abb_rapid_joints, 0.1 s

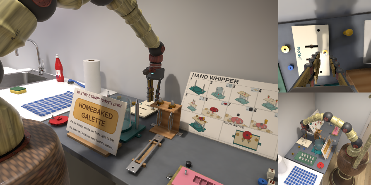R joints 5 44 20 63 0 53 0, 762 -58 88, -1 0 -100, -8 -100 0, 28. Torso joints 339. Base. Camera -62 -515 448, 78 53 -33, 57 -82 3
MoveAbsJ [4.6,43.7,19.9,63.1,-0.1,53.5,-0.1], vmax, fine, tool0;
g_MoveTo 28.2;
Set_torso [338.9];
Set_base [0.0,0.0,0.0];

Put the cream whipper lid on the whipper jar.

MoveAbsJ [4.6,45.1,20.0,62.3,-0.1,52.8,-0.1], vmax, fine, tool0;
Set_base [0.2,0.0,0.0];
